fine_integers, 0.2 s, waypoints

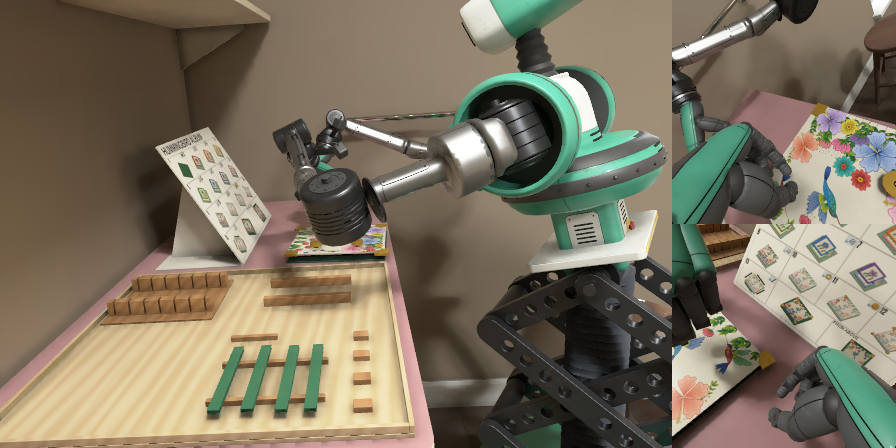R 637 -47 65, -33 9 -94, 65 74 -16, 5, tips 15 32 125, 16 61 126, 6 44 74, -10 40 66, -22 39 60. L 537 72 80, 7 -7 -99, -6 100 -7, 0, tips 15 -35 124, 16 -58 124, 7 -43 74, -10 -40 65, -21 -39 59. Base. Camera -164 1113 385, 53 -81 -26, -84 -53 -7
63730,-4687,6521,-10156,-25982,544,497,1527,3230,12498,1577,6086,12560,615,4369,7408,-992,3998,6613,-2171,3873,5991,53680,7169,7968,-950,30677,-1094,22,1515,-3535,12354,1598,-5772,12441,661,-4342,7389,-1009,-4026,6548,-2148,-3944,5920,0,0,0

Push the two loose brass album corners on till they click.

64717,-3092,6416,-8993,-27342,400,554,1513,3234,12500,1503,6055,12551,608,4371,7379,-996,3996,6614,-2153,3868,5991,48244,8778,8066,679,30762,-910,0,1503,-3611,12323,1592,-5725,12416,652,-4355,7384,-1015,-4029,6537,-2122,-3884,5912,6,-7,0
